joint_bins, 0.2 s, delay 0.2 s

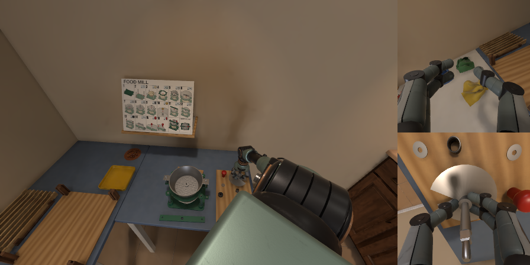R joints 0 47 41 58 -59 -61, 289 -659 44, 0 0 -100, 93 37 0, 13, tips 0 -16 145, 12 14 146, -12 15 146. L joints -17 11 128 -31 -52 108, 508 366 364, 84 43 -34, 29 -87 -39, 32, tips 0 25 145, 12 -24 147, -12 -24 147. Torso joints 925. Base. Head -48 40. Camera 109 -65 896, 51 -57 -64, -75 -66 0

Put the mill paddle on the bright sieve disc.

114 136 149 135 123 140 0 128 128 128 128 128 128 128 128 128 128 128 128 128 128 128 66 128 128 128 128 128 128 128 128 128 128 128 128 128 128 128
